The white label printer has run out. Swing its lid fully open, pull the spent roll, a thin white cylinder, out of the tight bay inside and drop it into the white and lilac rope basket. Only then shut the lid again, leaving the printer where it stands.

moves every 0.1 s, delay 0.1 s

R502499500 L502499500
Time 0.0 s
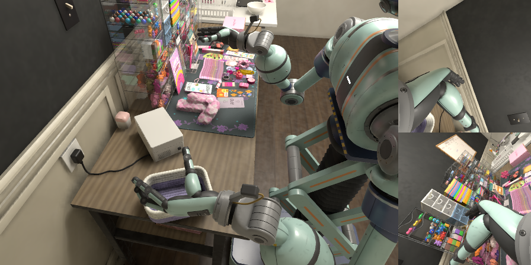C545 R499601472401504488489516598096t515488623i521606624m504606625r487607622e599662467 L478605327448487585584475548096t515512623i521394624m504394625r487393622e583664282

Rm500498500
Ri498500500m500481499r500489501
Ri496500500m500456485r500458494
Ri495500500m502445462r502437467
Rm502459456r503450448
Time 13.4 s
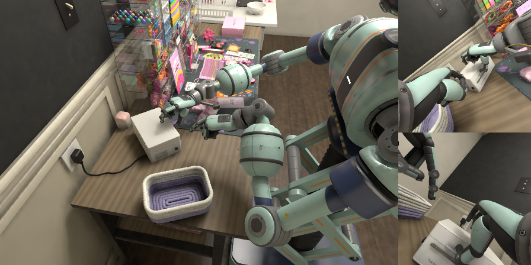C545 R466661419442566452449425458041t516507615i515583614m506544574r490540566e580638487 L504658398469595504594531487000t533422594i529390622m505459564r490463559e542653316

R501498500 L497503504
R503498501t497505498 L492508509
R504498502 L487514515e496497508
R505499502t499503499 L483518519e496496511
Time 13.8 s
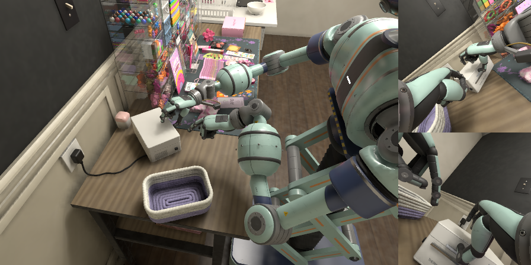C545 R467661419442566452449425458036t513512613i515583614m506544574r490540566e581638487 L501662401469595504594531487000t533422594i529390622m505459564r490463559e542653319

R505501502t501500500 L484518519e497497512
R504502502t502499500 L486516516e498498511
R504503501t502498500 L489514510e498498507
R503503500 L492510504
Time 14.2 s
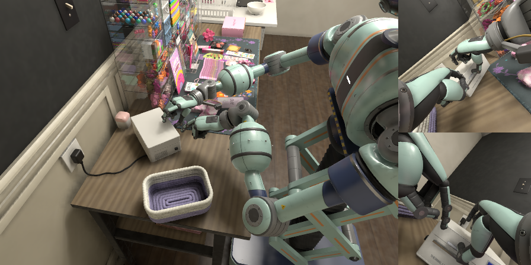C545 R468662420442566452449425458036t514512613i515583614m506544574r490540566e582639488 L495669408469595504594531487000t533422594i529390622m505459564r490463559e542652322

R502504500 L494509500
R502504500 L496510499
R502504500 L498511499
R501503500 L500511499
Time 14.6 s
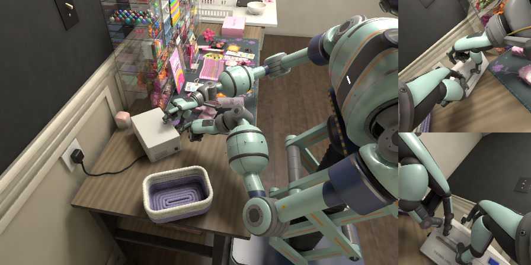C545 R468664420442566452449425458037t515511613i515583614m506544574r490540566e583641487 L492673408469595504594531487000t533422594i529390622m505459564r490463559e542653322

R501503500 L501510499
R500503499 L502511499
L502511499
Li499504501
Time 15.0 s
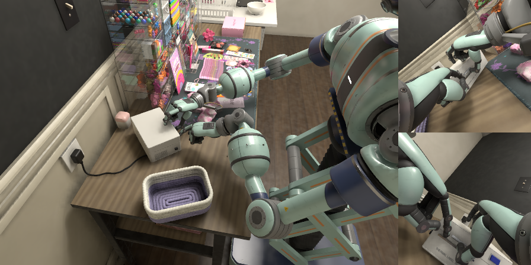C545 R468666420442566452449425458037t515511613i515583614m506544574r490540566e583642485 L492677408468595505594532487000t533422594i530388621m505459564r490463559e544654321

Li499502501
Li499503501
Li499504501
R499500499 L500504499
R497500497 L500505499i499505502
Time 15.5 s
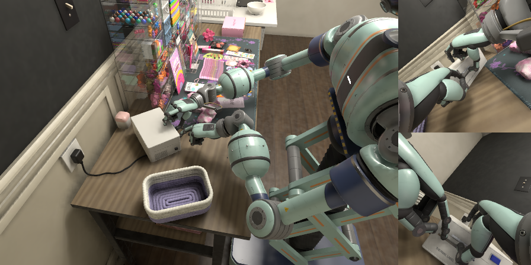C545 R468666420442566452449425458037t515511613i515583614m506544574r490540566e583642485 L492677408468595505594533487000t533422594i529387620m505459564r490463559e544654321

R496500497 L501506498i499504502
R496499498 L501507498
R498497498 L501508499i499506503
R499493499 L500508499i499507503
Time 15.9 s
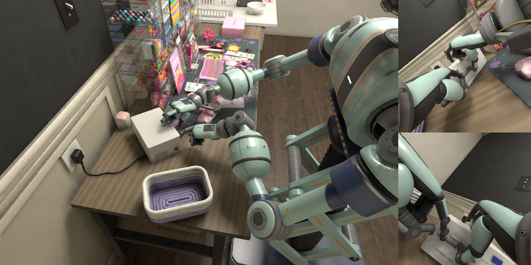C545 R467666419442566452449425458039t516510613i515583614m506544574r490540566e582642484 L493678408467594505593534487000t533422594i529385619m505459564r490463559e545655321

R499491499 L500508498i499509503
R499490499t499502500 L500508498i499510504
R498489498t499504500 L500508498i499511504
R498490498t498504500
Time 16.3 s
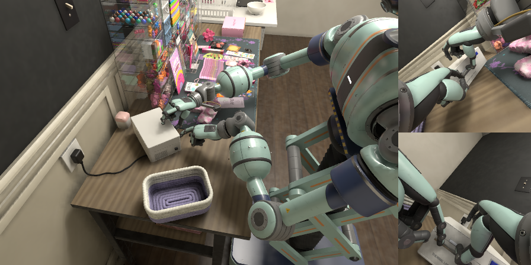C545 R467663419442566452449425458041t516508614i515583614m506544574r490540566e581640486 L493679408466594506593535488000t533422594i529384619m505459564r490463559e545655321

R498491498t498505499 Li499512505
Rt498507498 Li499513505
Li499514505
Rt498505498
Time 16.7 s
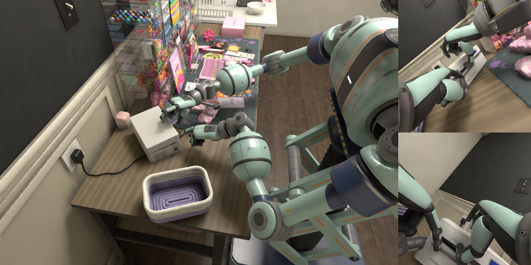C545 R466661419442566452449425458037t515512613i515583614m506544574r490540566e580638487 L493679408466594506593535488000t533422594i529383619m505459564r490463559e545655321

Rt498503499 Li499516506
Li499517506
Rt499501500 Li498518506
Li498519506
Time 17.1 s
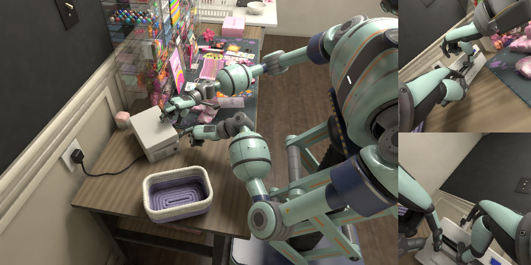C545 R466661419442566452449425458036t514512612i515583614m506544574r490540566e580638487 L492679408466594505593534488000t533422594i529383619m505459564r490463559e545655321

L501502499i498520506
R500498500 L500494500i498521506
R499492499t499501501 L502483498i498521506e489492504
R497484498 L506472496i498519505e488490503
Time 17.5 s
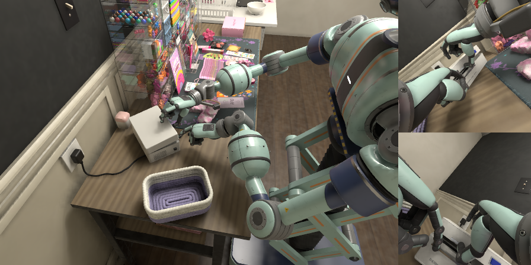C545 R466661419442566452449425458037t515512612i515583614m506544574r490540566e580638487 L492677408468594505594533488000t533422594i528398623m505459564r490463559e544655321

R494476496t499501501 L512464489i500495499e490492498
R490470493500502501500 L520466481i501489498e495496491
R485469490500505501500 L526469473i501488497e498498485
R481471489500509500500t499503500 L529472469i501491497e499499482
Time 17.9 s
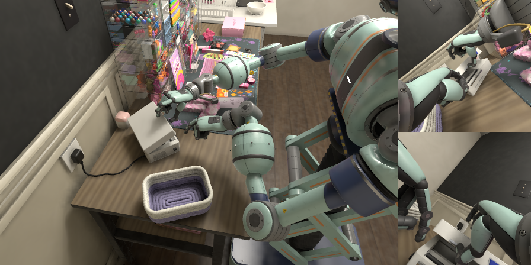C545 R463651417441566453449425459039t516510613i515583614m506544574r490540566e576631490 L498663402469595504594531487000t533422594i528397624m505459564r490463559e541652319

R477473488500513500500 L526473465500500500500
R475476487500515500500t498503500 L521474460500500501500
R474480486500516501500 L509475456500500502500i500499500
R473484485500516501500e465482473 L495479455500500504500e497489457
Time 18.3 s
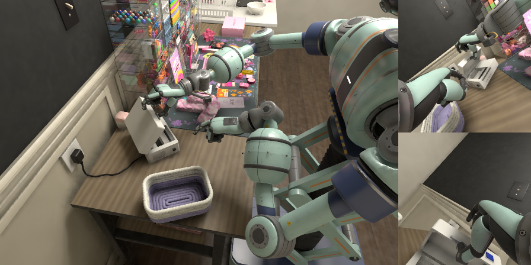C545 R453641413433566465441425470036t514512613i515583614m506544574r490540566e565616490 L508652387468595505594532487000t533422594i529390621m505459564r490463559e542652310

R472487485501517500500e465486468 L486481453500501505500e498484449
R471488485501516500500e468493463 L482482454501501505500e502481447
R475493485500514500500e473499463 L480483454501501505500e506479446
R480496488500510501500t501500500 L480484455501500506500e509476447
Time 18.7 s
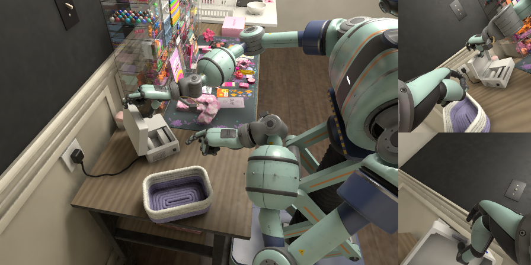C545 R440636408427566482436425484036t514512613i515583614m506544574r490540566e552610480 L501644367462592507591539486000t533422594i529390621m505459564r490463559e542647289

R485498491500506501500 L480484455500500506500e513473447
R488498493t501499500 L480484455501501505500e517469449
R492498494t501499501 L479483455501501505500e519465450
R496499496 L480484454501501506500
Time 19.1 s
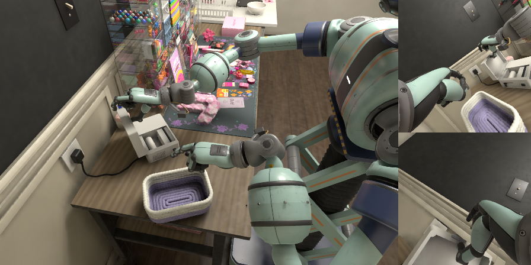C545 R433636405425565487436424489037t514512613i515583614m506544574r490540566e546609471 L492637348455589508588546486000t533422594i529390621m505459564r490463559e548635266

R501498499500502498500 L480484454501500506500
R506498502500506496500t501500500 L479484454501500505500
R510497504500510494500 L479483453501501506500
R514498505501512491500 L480483452501501506500
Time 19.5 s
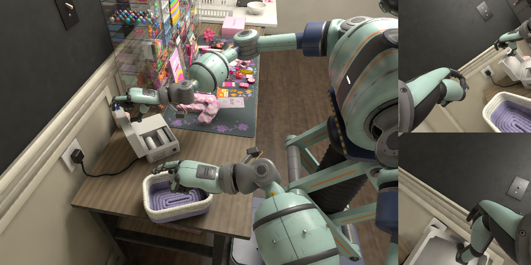C545 R434636405428569493431428494037t515511614i515583614m506544574r490540566e545607469 L481629327447584510583554485000t533422594i529390621m505459564r490463559e563611242

R516499506501514490500 L481484453500500506500
R517501507500514489500 L482485455500500505500
R519505508499514488500 L485487459501501505500
R521508509498513487500e495495493 L489489466
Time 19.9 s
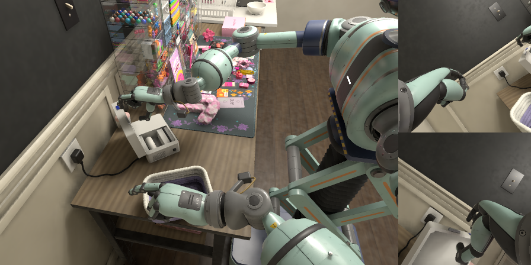C545 R440636408438578505422438507037t515511614i515583614m506544574r490540566e544605468 L473624311442581511579559485000t533422594i529390621m505459564r490463559e571592235

R523512508498512486500 L495493478500500502500
R524513508498511486500 L500496489
R524514507497511486500
R523515507497511486500
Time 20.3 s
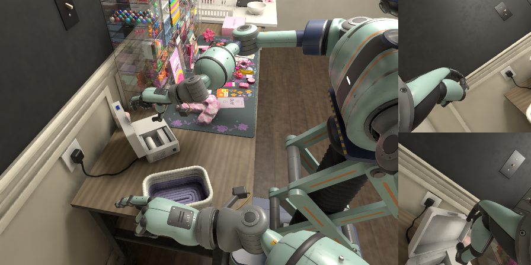C545 R450642412456589511414455524037t515511614i515583614m506544574r490540566e543603468 L470621304440579512578561485000t533422594i529390621m505459564r490463559e575579234

R518516506496509485500
R511517504495506484500
R504517502495503483500
R499517500495501483500e493500484
